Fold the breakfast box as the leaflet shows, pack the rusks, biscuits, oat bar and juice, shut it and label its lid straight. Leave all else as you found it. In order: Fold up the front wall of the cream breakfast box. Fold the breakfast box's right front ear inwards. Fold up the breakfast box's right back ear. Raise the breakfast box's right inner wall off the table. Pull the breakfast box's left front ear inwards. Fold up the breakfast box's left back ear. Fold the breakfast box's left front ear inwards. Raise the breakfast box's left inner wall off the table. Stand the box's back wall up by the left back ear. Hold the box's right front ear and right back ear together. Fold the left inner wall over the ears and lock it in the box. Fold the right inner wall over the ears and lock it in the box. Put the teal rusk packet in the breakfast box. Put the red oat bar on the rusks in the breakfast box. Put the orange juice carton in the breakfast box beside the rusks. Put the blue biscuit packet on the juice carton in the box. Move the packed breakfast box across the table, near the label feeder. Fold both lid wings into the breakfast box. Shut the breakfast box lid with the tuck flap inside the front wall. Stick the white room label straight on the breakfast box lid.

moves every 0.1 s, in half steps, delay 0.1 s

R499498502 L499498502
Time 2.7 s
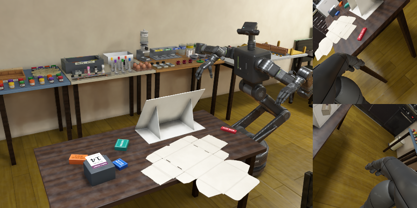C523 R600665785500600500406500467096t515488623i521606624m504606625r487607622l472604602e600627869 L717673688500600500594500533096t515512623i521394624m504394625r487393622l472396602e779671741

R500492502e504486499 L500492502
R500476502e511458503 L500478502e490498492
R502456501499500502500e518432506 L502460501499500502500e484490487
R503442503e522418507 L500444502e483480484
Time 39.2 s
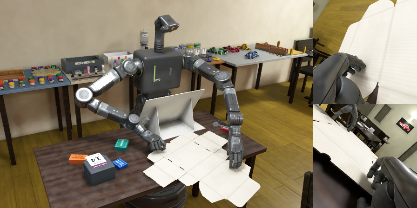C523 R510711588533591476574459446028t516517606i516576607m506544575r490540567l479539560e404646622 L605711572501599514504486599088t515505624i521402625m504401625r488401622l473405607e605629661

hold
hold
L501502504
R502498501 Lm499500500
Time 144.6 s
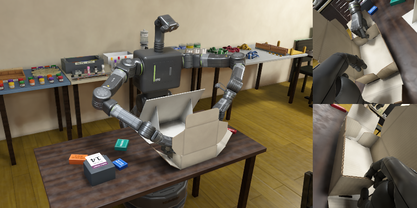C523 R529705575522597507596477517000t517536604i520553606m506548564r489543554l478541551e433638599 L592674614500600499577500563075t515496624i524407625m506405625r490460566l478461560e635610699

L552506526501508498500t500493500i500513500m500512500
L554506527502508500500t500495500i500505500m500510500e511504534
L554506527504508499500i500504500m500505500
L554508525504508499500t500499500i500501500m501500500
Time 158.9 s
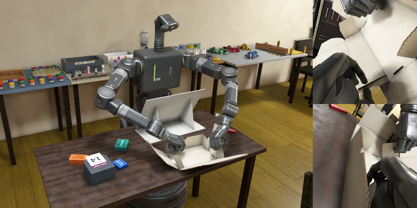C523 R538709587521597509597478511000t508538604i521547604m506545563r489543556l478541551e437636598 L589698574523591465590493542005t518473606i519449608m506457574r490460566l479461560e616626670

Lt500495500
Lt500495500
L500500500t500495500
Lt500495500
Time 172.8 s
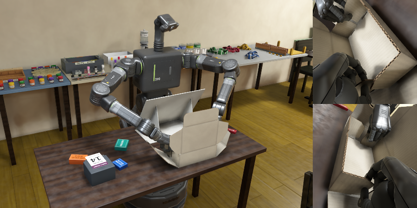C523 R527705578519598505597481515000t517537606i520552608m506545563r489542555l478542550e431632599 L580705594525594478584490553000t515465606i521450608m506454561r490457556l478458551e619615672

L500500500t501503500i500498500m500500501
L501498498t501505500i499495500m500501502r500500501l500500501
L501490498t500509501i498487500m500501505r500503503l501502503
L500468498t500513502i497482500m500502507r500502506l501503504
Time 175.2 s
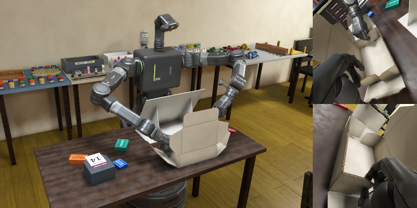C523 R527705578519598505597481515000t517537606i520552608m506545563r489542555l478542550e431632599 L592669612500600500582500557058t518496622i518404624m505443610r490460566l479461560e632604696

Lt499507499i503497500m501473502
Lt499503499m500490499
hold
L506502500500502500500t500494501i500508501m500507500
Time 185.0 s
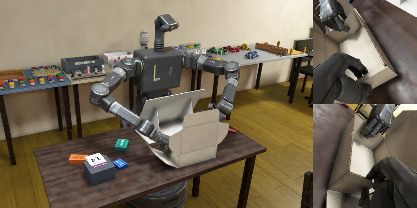C523 R527706577521598499597480516000t516537606i519552609m506545563r489543555l478542551e429633600 L578701602510599505588489547010t516459623i523434624m506433622r490458560l479461555e620618674

L496500499500500506500t504469483m500505499r500499498l500500498
L498498500494500516500i500508498r499499498l500500498
L500498502489498523500l500499498
L502498501486498526500r500500498
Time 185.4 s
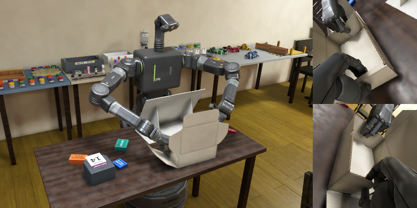C523 R527706577521598499597480516000t516537606i519552609m506545563r489543555l478542551e429633600 L578701603505600502588495546007t516458622i523436624m506435623r490456558l479460553e621620675

L504496501487498528500i499506498l500499499e521540536
L504496501487498528500l500499499
L505496503487498528500t504466482i499510497m500507498
L505496503487498528500m500508498
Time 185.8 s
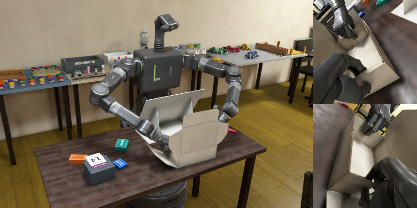C523 R527706577521598499597480516000t516537606i519552609m506545563r489543555l478542551e429633600 L579701603488599493588513546007t516457622i523436624m506435623r490455557l478459551e626627682

L505496503490498525500m500508497
Lt503467481
Lt503468481
Li499511496m500509496
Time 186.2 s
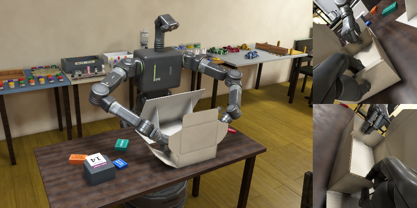C523 R526706577521598499597480516000t516537606i519552609m506545563r489543555l478542551e429633600 L579701603477596487585527545004t515454623i523436624m506435624r490456557l478459551e628635688

L498498499t503470483
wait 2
L501504496t501484492i499506498m500505498
L502508493t500501500i500501500m500501500
L502512493t500499500i500501500m500501500
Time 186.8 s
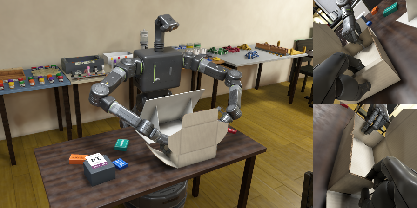C523 R526706577521598499597479516000t516537606i519552609m506545563r489543555l478542551e429633600 L579701603476596487585527546004t515454623i524435624m507434624r490456557l478459551e628635688

L501516498t500499500
L502522501r500500501
L505528503t500497499
L505534503
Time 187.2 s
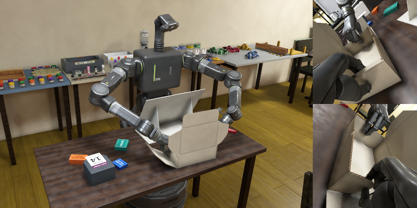C523 R526706577521598499597480516000t516537606i519552609m506545563r489543555l478542551e430633600 L580702602476596486585528545007t516456624i524435625m507434624r490456556l478459551e627637688

L505538503t500496498
L505542503r500499500
L505544503t499496499i499503499m499503499
L505544505t499504501i500499500m499500500r500503508l501502508
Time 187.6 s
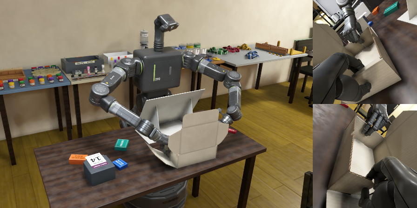C523 R526706577521598499597480516000t516537606i519552609m506545563r489543555l478542551e430633599 L580702602475595484585530544006t516455623i524434625m507433625r490456558l478459551e627638688

Lt499500500i499501500m500502500r500504507
Lt500496498i499504499m500505499r500502503l500501504
Lt501491496i499507499m500508498r500499498l500500498
Lr500500497
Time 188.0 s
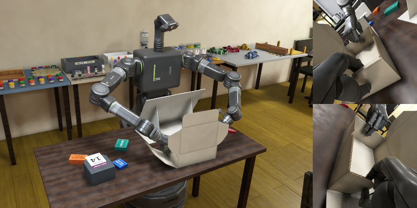C523 R526706577521598499597480516000t516537606i519552609m506545563r489543555l478542551e430633599 L580702602475595482584531545008t515455623i524432625m507431625r490460562l479461558e627639689

Rt502511494i502489493m500500501 Lt501491496i499507498m499508497r500499497l501499498
R499518502t500499500i500499500 L503540503i499507498l501499498
R499514502502500501500i500501500 L503538503r500499497l501499498
R499512502t500498500i499502500e498498500 L503536503l500500498
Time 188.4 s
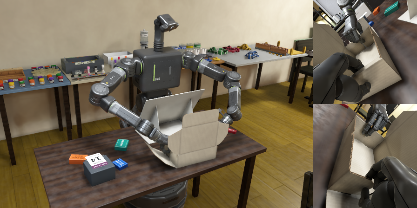C523 R526706577521598499597480516000t516537606i520552609m506546563r489543555l478542551e430633599 L580702602475595482584530544005t516455622i523435625m506434625r490459559l479460555e627638689

R498510500t500497500i499503500e501492498 L503532503r500499497l500500498
R500506500t500496500i499503500e503492497 L503530503
R500504500500500502500t501492500i499510499m500500502r500499504l501498502e500498500
R502502500t500487501i498514499m500497506r501498505l500499503 Lr500499498l500499499
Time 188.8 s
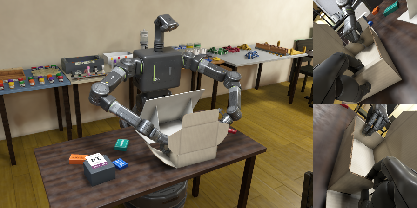C523 R526706577521598500597480516001t516534606i518556609m506546563r489543556l478542551e430632599 L580702602476596483585529544005t515455622i523436625m506434624r490457558l479460552e627638688

R501500498500500500500t500485502i498517499m500496509r501498508l500499505 L503530505
R501500498t499490502i499513499m500499511r500499508l501499503
R500488500t499495500m500501509r500500505l501498504
R499470504m500501507r500500502
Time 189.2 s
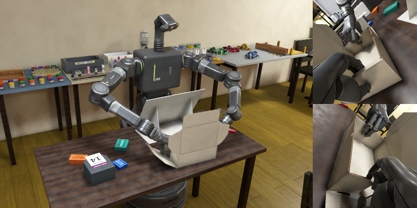C523 R527705577521598499597479516024t516519607i516574608m506542572r490540564l478540556e430632599 L580702602476596484585529544005t515456622i523436625m506434624r490456557l478459551e627638688

R497444503499498502500t501499499m500500502l501499503
R490426502499498504500m500500498
R478416493500496508500m500500497e478446503
R465418484502494514500
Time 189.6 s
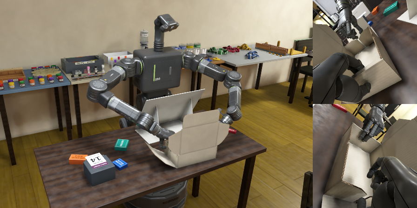C523 R525696578520598499597481517028t516517607i517577607m506543577r490540566l479539559e427626600 L580702602476596484585529544005t515456622i523436625m506434624r490456557l478459551e627637688

R456422474501492520500m500500499
R453428471500490523500
R457434470501490520500
R465444476500492516500
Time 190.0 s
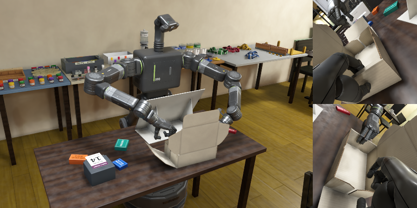C523 R517680575508600499597492522028t516517607i517577607m506543575r490540566l479539559e423617601 L580702602476596484585529544005t515456622i523436625m506434624r490456557l478459551e627638688

R477462483501496512500
hold
R499496496
hold
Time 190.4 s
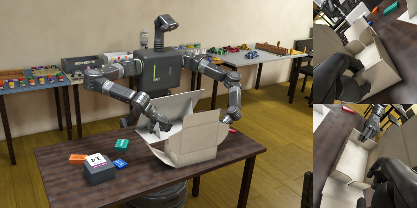C523 R511672571500600500597500525028t516517607i517577607m506544575r490540566l479539559e423613601 L580702602476596484585529544005t515456622i523436625m506434624r490456557l478459551e627638688

hold
hold
hold
R503502497
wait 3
Rt500500501i500501502
Rt501496508i500507510m499501511
Rt501487515i502518516m498514534
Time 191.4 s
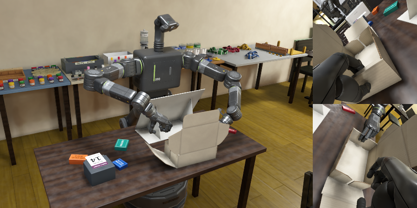C523 R511672571500600500597500525028t516517607i516577608m506544575r490540566l479539559e423613601 L580702602476596484585529544005t515456622i523436625m506434624r490456557l478459551e627638688

Rt497477515i504522514m499537546
R503500497t498476508i507519506m501557536
Rt499485502m502548516
Rt500494499i503504499m501527502
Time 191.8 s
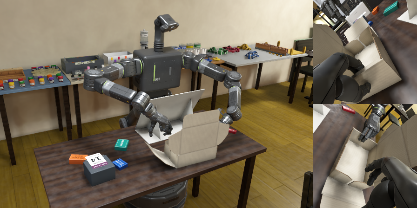C523 R511672571500600500597500525081t515495624i520602625m505578623r490540566l479539559e423613601 L580702602476596484585529544005t515456622i523436625m506434624r490456557l478459551e627638688

Rt500498499m500510499
hold
Rt500499500
hold
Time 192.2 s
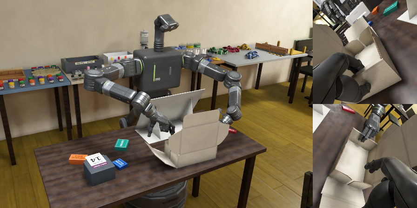C523 R511672571500600500597500525096t515489623i523606624m506606625r490540566l479539559e423613601 L580702602476596484585529544005t515456622i523436625m506434624r490456557l478459551e627638688

Rt500504501i500496501m500499500
R493502496500498500500t500513501i500490501m500493500
R481504490500496502500t500512501i500486501m500488500e493496504
R465508482500494502500t500513500i500488500m500488500e487498507 Le493504489
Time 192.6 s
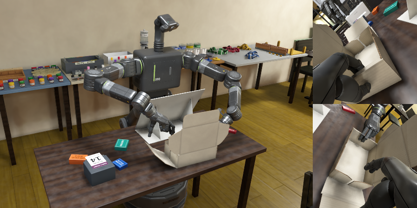C523 R511672571500600500597500525094t515493624i523601625m506604625r490540566l479539559e423613601 L580702602476596484585529544005t515456622i523436625m506434624r490456557l478459551e627638688

R454508474499492502500t500512500i500488500m500488500
R445510471499492502500t500513500i500488500m500488500
R441512470500492502500t500507500i500489500m500488500
R439512470500492502500t500505500i500495500m500494500
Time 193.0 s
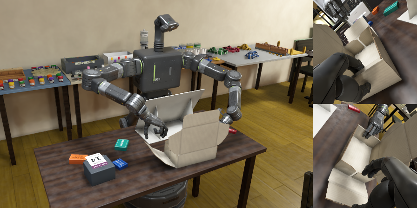C523 R502674567499600499595501530061t515510624i523584625m506588625r490540566l479539559e420614602 L580702602476596484585529544005t515456622i523436625m506434624r490456557l478459551e627637688

R437512471499490502500t500503500i500497500m500495500
R439516472499490504500t500501500m500499500
R443522471501492504500t500499500e495504503
R457534476500494502500t500502500i500499500m500499500e500504500
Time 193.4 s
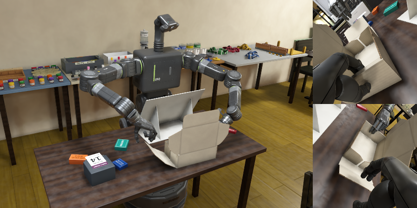C523 R489677562498600498593503536049t515515624i523578625m506580625r490540566l479539559e417616604 L580702602476596484585529544005t515456622i523436625m506434624r490456557l478459551e627637688

R471550483500496500500t500509499i500496499m500495499r500500498l500501499
R485564491501498498500t500502500i501500500m500498500r499500500l500501500
R492568494r500500501
R497556495501500498500r500500501l500500501
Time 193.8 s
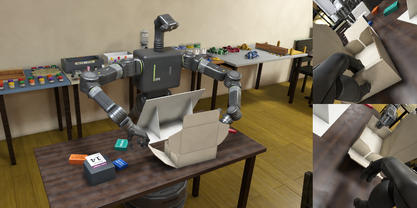C523 R482686558498600499592502539042t515519624i523575625m506577625r490540565l479539559e417618604 L580702602476596484585529544005t515456622i523436625m506434624r490456557l478459551e627637688

R499544496i500501500
R516530504502500493500
R537520515505500488500
R553514522506500482500
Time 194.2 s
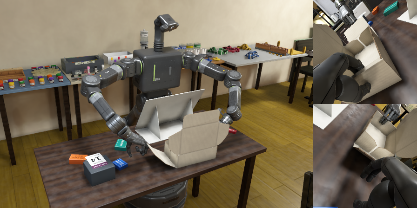C523 R482695558501600500592499539046t515516624i524577625m506578625r490540566l479539560e419623603 L580702602476596484585529544005t515456622i523436625m506435624r490456557l478459551e627637688

R563514527508500482500e515516492
R563508527508500482500e511512495
R565498527508500483500
R560488526507500486500
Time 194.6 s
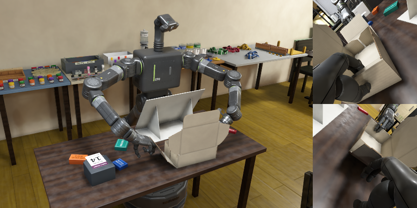C523 R493697563513599505591486538046t515516624i524578625m506578625r490540566l479539560e421626602 L580702602476596484585529544005t515456622i523436625m506435624r490456557l478459551e627637688

R560478526505500488500
R557474523502500491500
R557476523503500495500m501500500
R553480522501500498500e518490489
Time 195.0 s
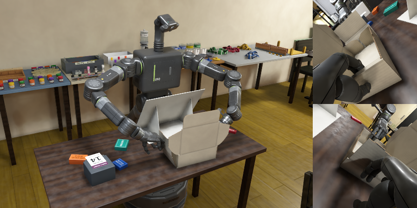C523 R504694568521597508590477538046t515516624i524578625m506578625r490540566l479539560e423627602 L580702602476596484585529544005t515456622i523436625m506435624r490456557l478459551e627637688

R549486521
R539490517
R532496512
R527500510
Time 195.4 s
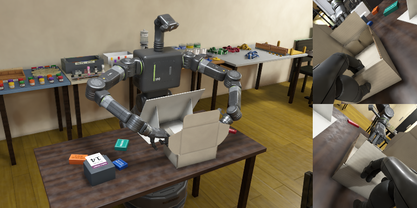C523 R514691573522597509590476538046t515516624i524578625m507577625r490540566l479539560e426626600 L580702602476596484585529544005t515456622i523436625m506435624r490456557l478459551e627637688

R527502510499500502500m500503500
R527506510499500504500
R530508511497500505500m499505501
R525510508499498504500i500507501m500507502
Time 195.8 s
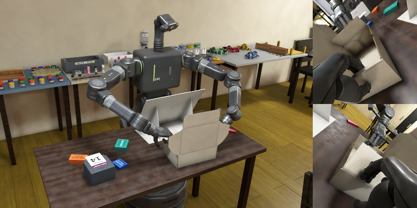C523 R518691574521597508590477537042t515516624i524572624m507573624r490540566l479539560e428625599 L580702602476596484585529545005t515456622i523436625m506435624r490456557l478459551e627637688

Ri500511502m500509503
Ri501514502m500511503
R509508504500500502500i501516502m500512503
Ri501517502m500512503
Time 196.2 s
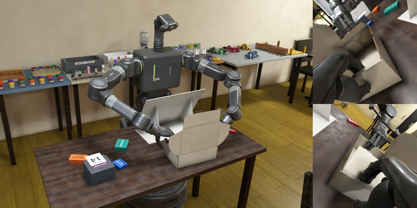C523 R519691575520598508590479538040t515516624i523569624m506573624r490540566l479539560e429625599 L580702602476596484585529545005t515456622i523436625m506435624r490457556l478459551e627637688

Ri501519502m500513503
Ri502520502m501513503
Ri502521501m501513502
hold
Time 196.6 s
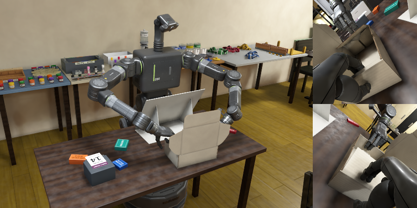C523 R520690575520598508590478538048t515516624i523578626m506580626r490540566l479539560e429625598 L580702602476596484584529545005t515456622i523436625m506435624r490457556l478459551e627637688

Ri500497499m500506501
Ri499489500m500504501
Ri499489500m500503501
Ri500493500m500502501
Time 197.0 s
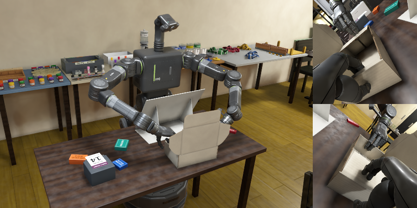C523 R521691576520598508590478538053t515516624i524585626m506583626r490540566l479539560e429625598 L580702602476596484584529545005t515456622i523436625m506435624r490457556l478459551e627637688

Rm500501501
Ri500497500m500500501
Rm500499501
Rm500498501
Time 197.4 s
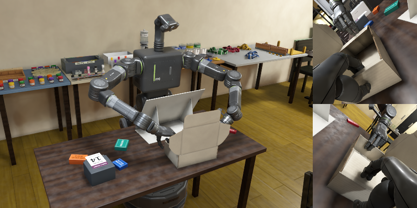C523 R521691576520598508590478538049t515516624i524578626m506582626r490540566l479539560e429625598 L580702602476596484584529545005t515456622i523436625m506435624r490457556l478459551e627637688

R502506500
R511504501m500497500
R517502504i500501500m500497500
R519506503
